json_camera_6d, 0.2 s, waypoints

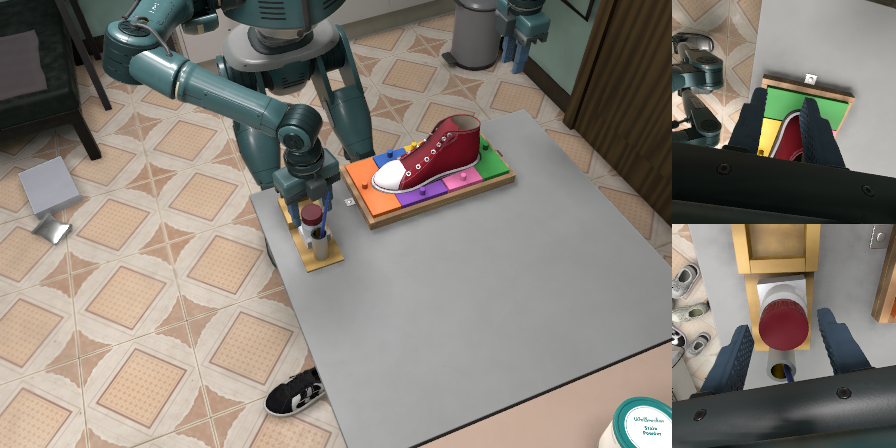R -46 -24 1104, 6 63 78, 85 -44 30, 57. L 357 -328 1180, 6 63 78, 35 72 -60, 30. Base. Camera 1647, -6 -63 -77
{"right": {"position": [-0.046, -0.024, 1.104], "rotation": [-0.531, -0.638, 0.558, 0.846, -0.444, 0.297], "gripper": 0.057}, "left": {"position": [0.357, -0.328, 1.180], "rotation": [0.934, -0.309, 0.179, 0.352, 0.716, -0.603], "gripper": 0.030}, "base": [0.000, 0.000, 0.000]}

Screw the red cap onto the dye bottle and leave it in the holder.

{"right": {"position": [-0.047, -0.036, 1.089], "rotation": [-0.523, -0.635, 0.568, 0.850, -0.436, 0.296], "gripper": 0.057}, "left": {"position": [0.358, -0.328, 1.179], "rotation": [0.934, -0.308, 0.179, 0.352, 0.716, -0.603], "gripper": 0.030}, "base": [0.000, 0.000, 0.000]}
